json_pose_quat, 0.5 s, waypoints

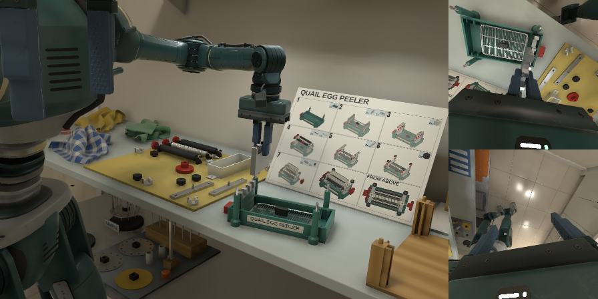R 303 -373 1243, 0 0 -100, 0 -100 0, 110. L 423 287 1013, -1 1 -100, -96 28 1, 12. Base. Camera 481 -707 1304, -14 95 -28, 99 16 4
{"right": {"position": [0.303, -0.373, 1.243], "rotation": [0.001, 1.000, 0.000, 0.000], "gripper": 0.110}, "left": {"position": [0.423, 0.287, 1.013], "rotation": [0.003, 0.598, -0.801, -0.005], "gripper": 0.012}, "base": [0.000, 0.000, 0.000]}

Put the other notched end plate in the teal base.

{"left": {"position": [0.551, 0.233, 1.001], "rotation": [0.000, 0.611, -0.792, -0.003], "gripper": 0.000}}
